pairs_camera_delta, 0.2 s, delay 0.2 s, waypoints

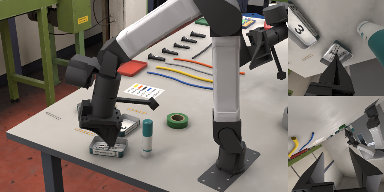R 328 -95 1275, -83 45 -33, 40 7 -92, 75. L -80 118 992, -22 85 47, 23 52 -83, 0. Camera 1413, 1 -90 -44

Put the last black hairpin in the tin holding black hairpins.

R: position x=+0 y=+0 z=+0 | L: position x=+0 y=+4 z=+2 rotation rx=+0.3 ry=+0.3 rz=+0.8 grip=+14
